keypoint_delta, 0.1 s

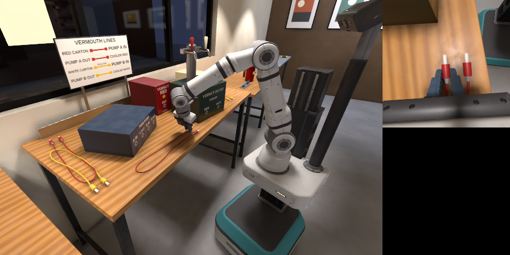R -14 482 846, 17 91 37, 79 10 -60, 14. Base. Camera 507, 0 49 87, 100 0 0

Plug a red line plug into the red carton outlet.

R499477498511501492489498509 B500500500
